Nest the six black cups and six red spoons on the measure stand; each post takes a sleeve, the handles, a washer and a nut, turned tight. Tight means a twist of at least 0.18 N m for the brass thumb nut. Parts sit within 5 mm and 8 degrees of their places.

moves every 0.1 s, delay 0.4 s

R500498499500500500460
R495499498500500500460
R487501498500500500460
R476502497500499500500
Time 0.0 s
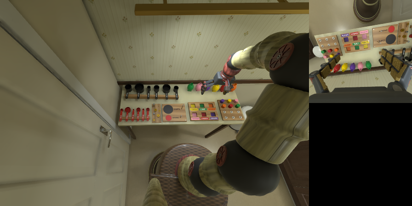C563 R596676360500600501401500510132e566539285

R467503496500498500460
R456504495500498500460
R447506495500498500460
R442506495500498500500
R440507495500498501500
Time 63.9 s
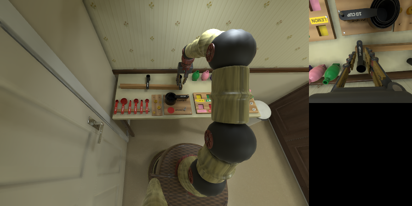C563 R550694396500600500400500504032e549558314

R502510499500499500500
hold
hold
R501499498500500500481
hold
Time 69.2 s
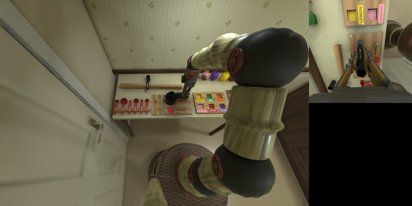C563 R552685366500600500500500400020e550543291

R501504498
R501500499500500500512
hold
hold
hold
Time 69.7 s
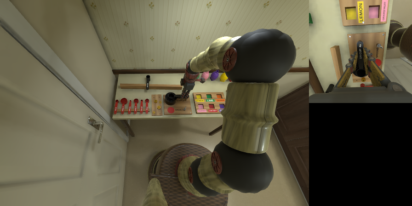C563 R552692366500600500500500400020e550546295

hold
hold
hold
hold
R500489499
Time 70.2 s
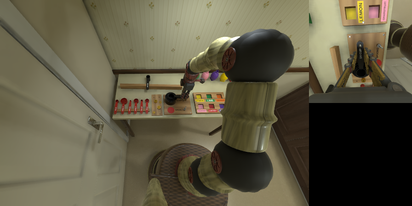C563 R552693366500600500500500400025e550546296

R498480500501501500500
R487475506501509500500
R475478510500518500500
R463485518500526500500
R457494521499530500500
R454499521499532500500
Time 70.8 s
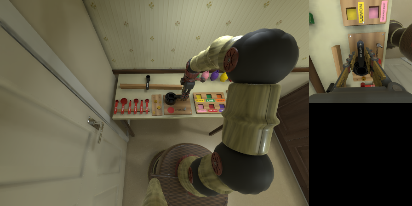C563 R551689366500600500499500400032e550544293

R454499522500533500500
R455498521501533500500
R455498520501532500500
R455498521501532501500
R454499521501533501500
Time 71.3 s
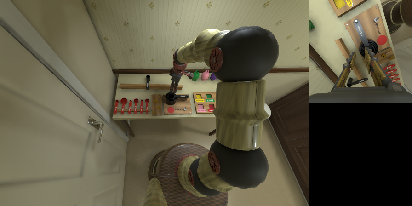C563 R532683376500600499455500411032e542546297

R454499521501533501500
R455500521501532500500
R459504519501530500500
R465511516501526501500
R477517511501517501500
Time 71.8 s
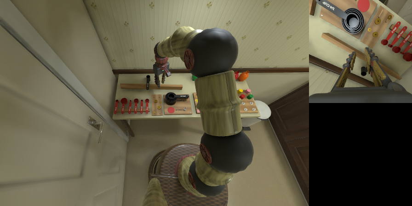C563 R510682386500600500416500446032e531552305

R488521505500509501500
R497518500500504501500
R500512499
R501505499
hold
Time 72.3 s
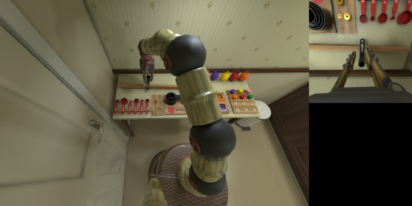C563 R488687397501600500400501498032e520562314

hold
hold
R502503496
R502507493501501500500
R501510493
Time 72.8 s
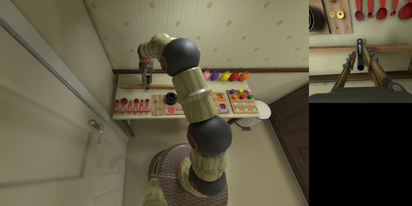C563 R486694397500600500400500502032e519565316

R500508496
R501508498
R501506499
hold
hold
hold
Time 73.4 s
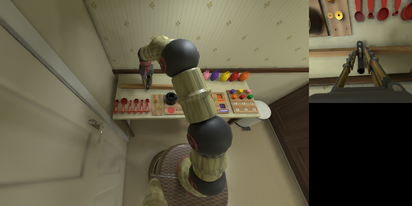C563 R486697396500600500400500503032e518566317

R501499499500500500481
hold
hold
hold
hold
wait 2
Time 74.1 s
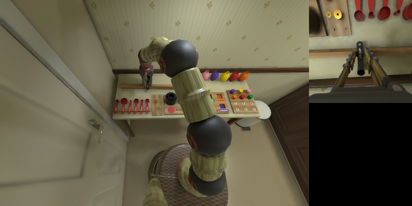C563 R486700396500600501400500503032e518567317

hold
hold
R501498498500500500490
hold
R501498499
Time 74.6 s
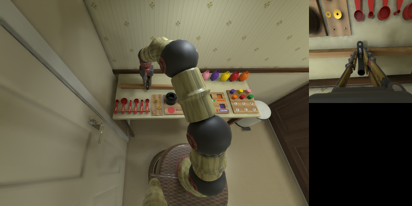C563 R486700396500600500400500502021e518567317

hold
hold
hold
hold
R501489499
R501477499
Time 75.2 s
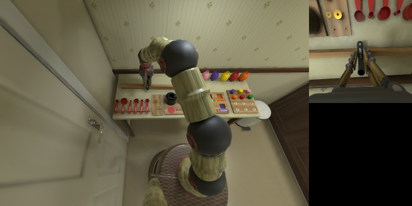C563 R486700395500600500400500502020e518567317

R501460499
R504452497500498500500
R517454492500489500500
R532465485499478500500
R544480480499471500500
R548492478499468500500
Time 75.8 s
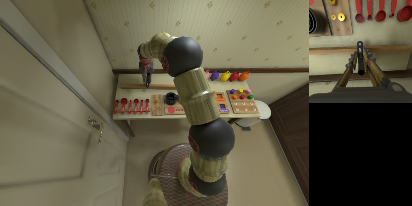C563 R487689395500600501400500502020e520563314

R549498477499466500500
R548499477500466499500
R549499477500466499500
R549498477500466499500
R549498477499466500500
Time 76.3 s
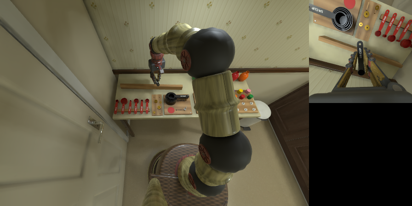C563 R505677387499600500409499458020e529550304

R549498477499466500500
R547499478500467499500
R543499480500470499500
R536499483500475499500
R528499487500480500500
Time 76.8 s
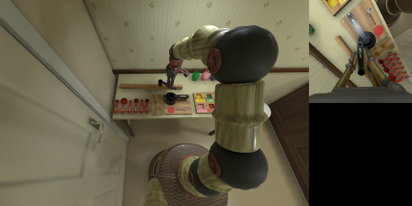C563 R531677376499600500451500413020e541544294

R519501490500486500500
R512503494500492499500
R506503496500496499500
hold
R501498499
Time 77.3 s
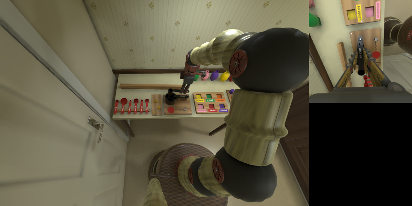C563 R549677367499600500495500400020e548541288

hold
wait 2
R500503499
R500508499
R500511499
R501510499
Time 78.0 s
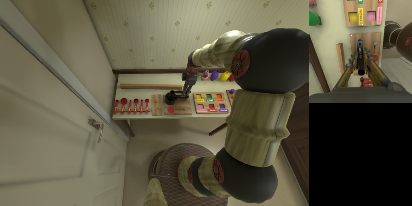C563 R551679366500600500501500400020e549541287

R501510498
R501510498
R500512499
R500513499
R501512499
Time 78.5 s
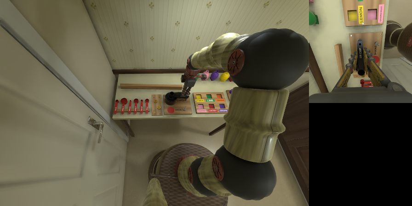C563 R551684366500600500500500400020e549542290

R501508499
R501503498
R501500498500500500512
hold
hold
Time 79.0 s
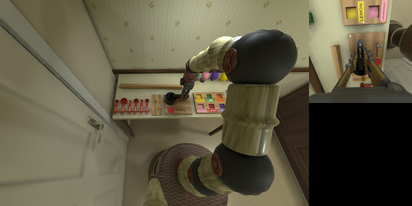C563 R551691366500600500500500400020e549545294

hold
hold
hold
hold
hold
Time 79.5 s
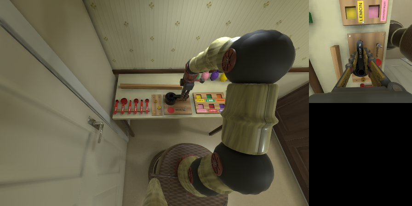C563 R551692366500600500500500400023e549546295

R500489499500500500496
R496480499500502500500
R482476497500508500500
R465480494500514499500
R449488493500520498500
R439495492500524498500
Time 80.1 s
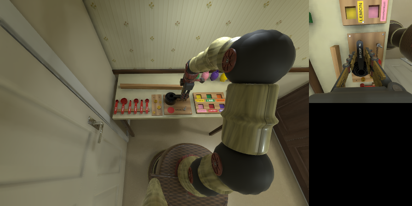C563 R551690366500600500500500400032e549545294

R435499492499526499500
R435499492499526499500
R436498491499526499500
R435498491499527500500
R435498491499527500500
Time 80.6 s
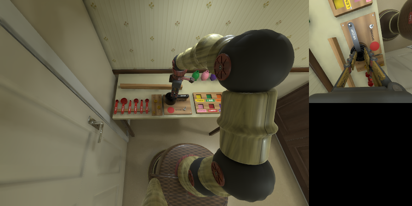C563 R531683364503600500472501404028e541542289

R435499491499526500500
R435499491499526500500
R434499491499527500500
R434499491499527500500
R435500491498526501500
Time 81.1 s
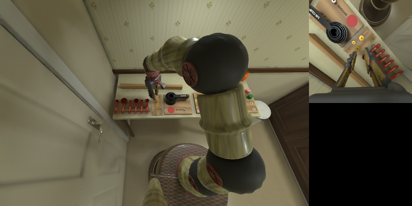C563 R496683360505600496431501428028e526545290

R436502492498526501500
R440506492499524501500
R455520493499518501500
R472533496499512502500
R489536498
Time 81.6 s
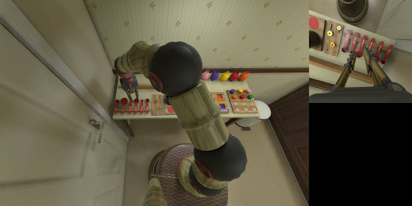C563 R462683355504600492405501468028e510551293

R498530499500502501500
R501521500
R501514499
R501506499
Re496501505
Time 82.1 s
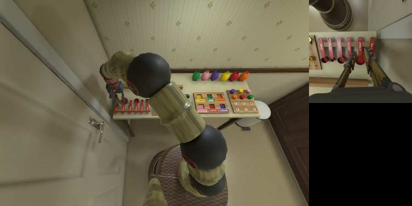C563 R441695353501599489400501496028e498562299

hold
hold
hold
R502505498
R503512497500501501500
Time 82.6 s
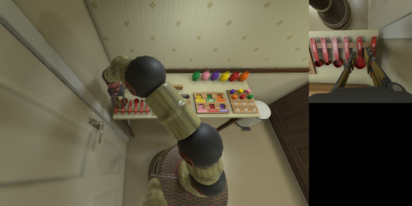C563 R441702353501599489400501496028e495566301

R503513497
R502509498
R501504498
R501501498
R502501498500500499484
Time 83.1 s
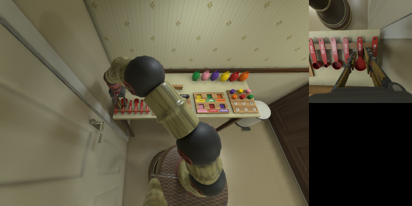C563 R441705352500599489400500497028e495567302

hold
hold
hold
hold
hold
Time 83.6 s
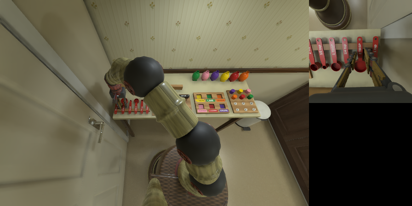C563 R441707352500599489400500497028e494568302

hold
hold
hold
R502500499501500500493
R502500499501500500504
